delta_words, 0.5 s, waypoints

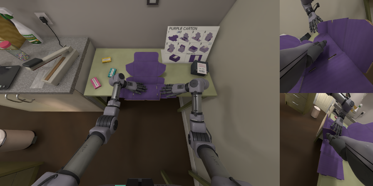R 270 697 291, 0 100 0, -98 0 21, 29, tips 55 104 74, 30 143 97, 5 153 102, -20 144 97, -44 122 85. L -42 761 348, 20 98 -1, -98 20 -3, 29, tips 56 -104 74, 30 -143 97, 5 -153 102, -20 -144 99, -44 -123 85. Base. Head 0 66. Camera 1512, 0 91 41, 100 0 0

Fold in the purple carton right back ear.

R right 39 down 1 away 4t500500500i500500500m500500500r500500500l500500500 L left 4 down 10 near 5 tipnear 1 tipleft 3 close 15t500500500i500500500m500521518r500497495l500500500 B500500500
